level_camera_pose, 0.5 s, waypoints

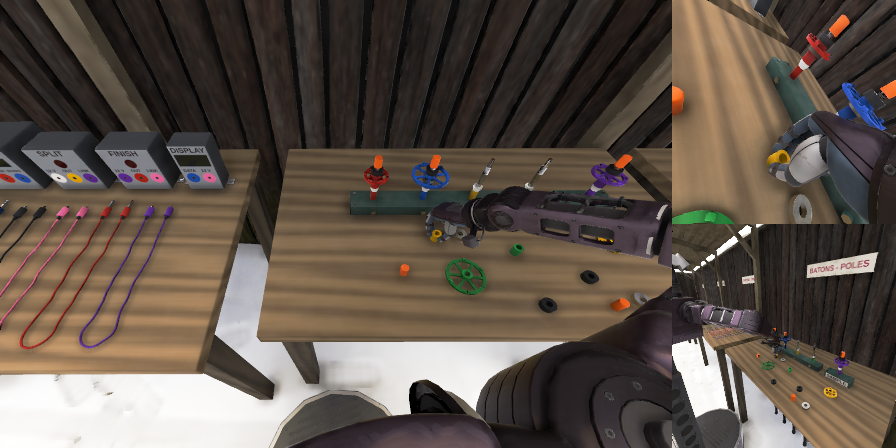R 243 536 387, 0 100 0, -58 0 82, 13, tips 13 25 104, 20 49 105, 5 53 105, -8 34 48, -18 34 43. Base. Camera 557, 0 79 62, 100 0 0
R561634347500600500442500582013t500500500i500500500m500500500r500500500l500500500 B500500500

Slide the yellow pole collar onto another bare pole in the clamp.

R562617348500600500441500581000t501515495i498492497m500493498r499501499
